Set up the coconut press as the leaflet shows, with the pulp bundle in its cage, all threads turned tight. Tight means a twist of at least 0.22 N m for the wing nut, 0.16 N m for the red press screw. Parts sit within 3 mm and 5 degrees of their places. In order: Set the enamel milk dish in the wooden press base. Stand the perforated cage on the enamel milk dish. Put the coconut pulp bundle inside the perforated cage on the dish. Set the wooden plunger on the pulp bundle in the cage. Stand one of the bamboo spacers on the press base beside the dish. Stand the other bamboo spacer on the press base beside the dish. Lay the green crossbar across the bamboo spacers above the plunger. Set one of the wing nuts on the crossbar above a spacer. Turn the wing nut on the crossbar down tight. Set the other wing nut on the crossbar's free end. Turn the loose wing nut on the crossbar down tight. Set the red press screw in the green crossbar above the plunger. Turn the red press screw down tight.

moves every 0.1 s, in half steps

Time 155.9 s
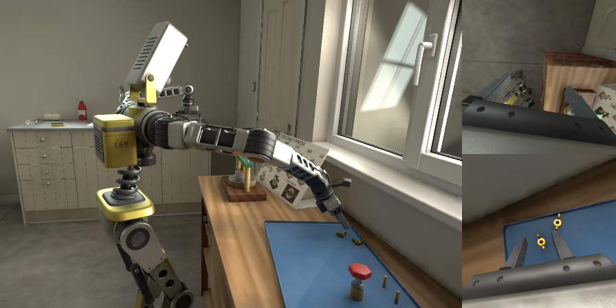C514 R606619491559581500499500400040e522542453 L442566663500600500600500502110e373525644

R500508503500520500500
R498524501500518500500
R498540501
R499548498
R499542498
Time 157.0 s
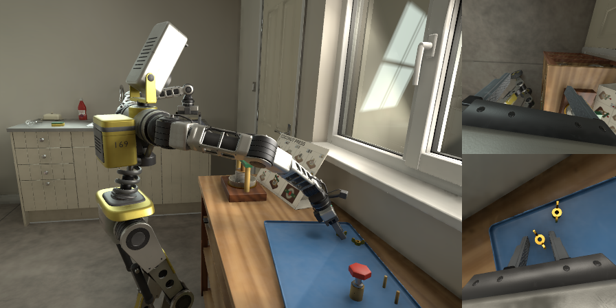C514 R606630492558581493487500401040e524547460 L442566663500600500600500502110e373525644

hold
hold
hold
R500496500
R498486501
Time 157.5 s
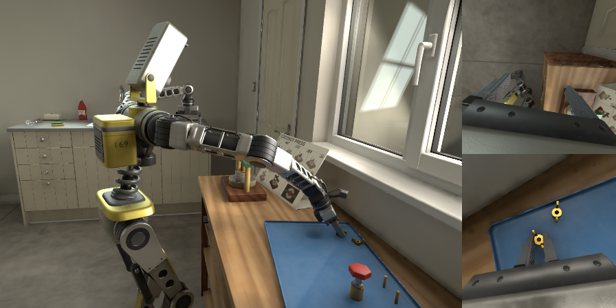C514 R606630492558581492487500401017e524547460 L442566663500600500600500502110e373525644

R497474505
R483464524500496500500
R469458548500490503500
R450454575499484506500e502466499
R437452594499480506500e502468503
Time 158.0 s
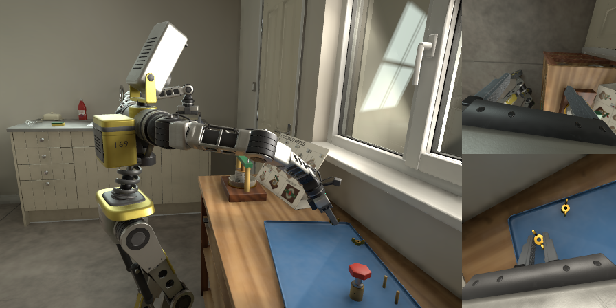C514 R599620502557582496494499400017e524541458 L442566663500600500600500502110e373524644

R430452604499478506500e505476509
R427454607499476506500e505478519
R426454610499476506500e507472528
R426456610501476504500
R426456610500476503500
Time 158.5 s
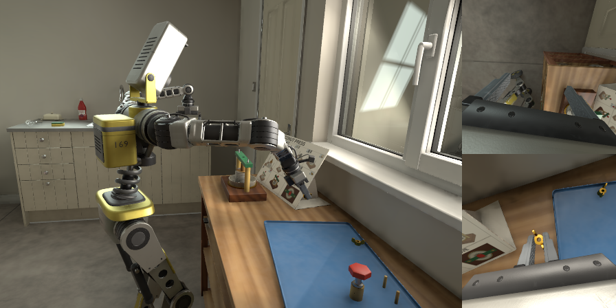C514 R580608531553584508515499401017e526535464 L442566663500600500600500502110e373525644

R426458610500476503500
R426458610500476503500
R426458610501474502500e504474563
R426460610501474502500e501472568
R425460611501476502500
